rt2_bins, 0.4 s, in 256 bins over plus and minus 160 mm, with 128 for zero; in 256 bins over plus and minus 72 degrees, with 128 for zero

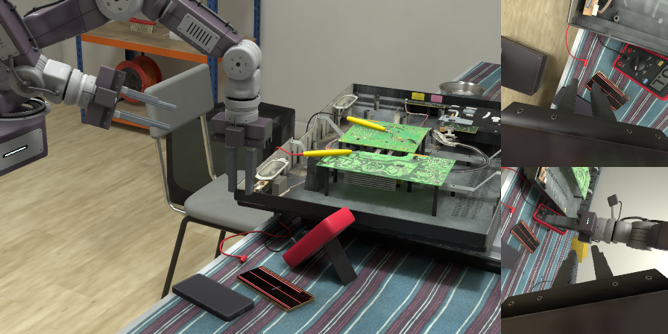R 408 244 338, 79 52 -32, 6 44 89, 26. L 512 345 180, 0 0 -100, 99 17 0, 25. Camera 1307 -957 866, -47 79 -39, 86 52 1

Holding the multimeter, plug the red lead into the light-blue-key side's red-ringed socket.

0 127 128 121 128 128 128 194 128 128 121 128 128 128 198
